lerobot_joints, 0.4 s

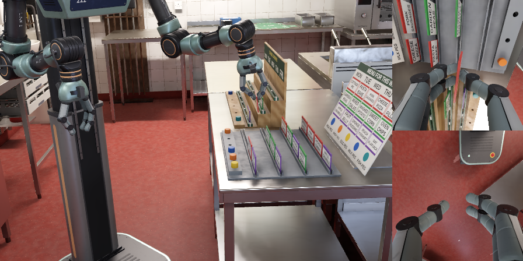R joints -24 2 133 2 -109 -89, 277 -241 169, 0 0 -100, -2 100 0, 26, tips 0 -22 146, 12 21 147, -12 21 147. L joints 13 12 94 2 -99 40, 513 349 169, 14 18 -97, -73 -65 -22, 0, tips 0 9 145, 12 -6 147, -12 -8 146. Torso joints 945. Base. Camera 1351 -905 594, -63 69 -35, 75 66 -4
{"right_j1.pos": -24.1, "right_j2.pos": 2.1, "right_j3.pos": 133.0, "right_j4.pos": 2.3, "right_j5.pos": -108.9, "right_j6.pos": -89.5, "right_grip.pos": 21, "right_thumb_x.pos": 0.0, "right_thumb_y.pos": -22.0, "right_thumb_z.pos": 145.5, "right_index_x.pos": 11.5, "right_index_y.pos": 21.0, "right_index_z.pos": 146.5, "right_middle_x.pos": -11.5, "right_middle_y.pos": 21.0, "right_middle_z.pos": 146.5, "left_j1.pos": 12.6, "left_j2.pos": 12.2, "left_j3.pos": 94.3, "left_j4.pos": 1.9, "left_j5.pos": -98.6, "left_j6.pos": 40.4, "left_grip.pos": 0, "left_thumb_x.pos": 0.0, "left_thumb_y.pos": 9.3, "left_thumb_z.pos": 145.1, "left_index_x.pos": 11.5, "left_index_y.pos": -6.3, "left_index_z.pos": 146.7, "left_middle_x.pos": -11.5, "left_middle_y.pos": -8.0, "left_middle_z.pos": 146.2, "t1.pos": 945.0, "forward.pos": 0.0, "left.pos": 0.0, "turn_left.pos": 0.0}

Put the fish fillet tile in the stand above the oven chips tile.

{"right_j1.pos": -24.0, "right_j2.pos": 2.0, "right_j3.pos": 132.9, "right_j4.pos": 2.2, "right_j5.pos": -108.9, "right_j6.pos": -89.5, "right_grip.pos": 20, "right_thumb_x.pos": 0.0, "right_thumb_y.pos": -22.6, "right_thumb_z.pos": 146.1, "right_index_x.pos": 11.5, "right_index_y.pos": 21.1, "right_index_z.pos": 146.2, "right_middle_x.pos": -11.5, "right_middle_y.pos": 21.1, "right_middle_z.pos": 146.2, "left_j1.pos": 5.2, "left_j2.pos": 30.8, "left_j3.pos": 100.1, "left_j4.pos": 17.4, "left_j5.pos": -95.6, "left_j6.pos": 44.5, "left_grip.pos": 0, "left_thumb_x.pos": 0.0, "left_thumb_y.pos": -0.8, "left_thumb_z.pos": 140.4, "left_index_x.pos": 11.5, "left_index_y.pos": 1.6, "left_index_z.pos": 143.3, "left_middle_x.pos": -11.5, "left_middle_y.pos": -1.0, "left_middle_z.pos": 143.3, "t1.pos": 945.0, "forward.pos": 0.0, "left.pos": 0.0, "turn_left.pos": 0.0}
